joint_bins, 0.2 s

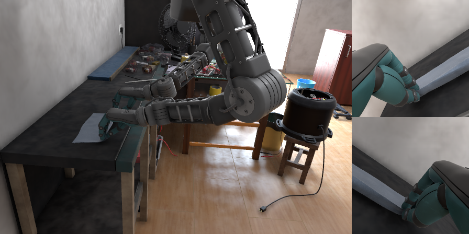R joints -33 24 -42 107 -92 -47 103, 287 -104 653, 57 0 -82, 82 1 57, 0, tips 14 36 124, 21 48 125, 4 46 125, -13 47 122. L joints -34 23 -43 107 -94 -48 104, 282 96 654, 57 0 -82, -82 0 -57, 0, tips 16 -38 125, 21 -50 126, 4 -46 125, -13 -47 122. Torso joints 311. Base. Camera 57 886 1097, -1 -91 -42, -100 -2 6

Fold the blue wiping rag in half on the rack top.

128 128 128 128 128 128 128 0 127 119 131 129 137 132 127 136 130 128 134 128 128 128 128 128 128 128 128 0 127 138 132 129 119 131 127 120 130 128 122 128 128 128 128 128
